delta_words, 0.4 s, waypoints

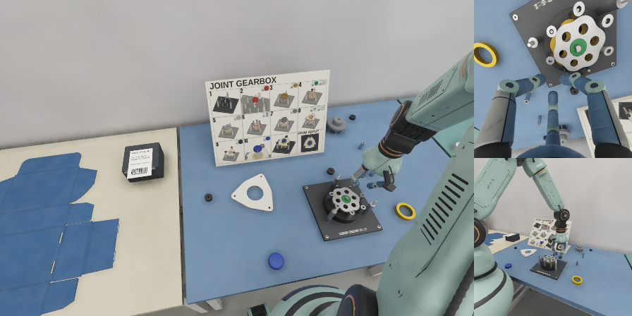R 389 601 364, 0 100 0, -74 0 67, 27, tips 0 -22 147, 19 11 147, -19 11 147. Base. Camera 700, 0 80 60, 100 0 0

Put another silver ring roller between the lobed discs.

R right 91 down 25 away 77 tipnear 1 cw 16 open 1t500500500i501500500m500500500 B500500500
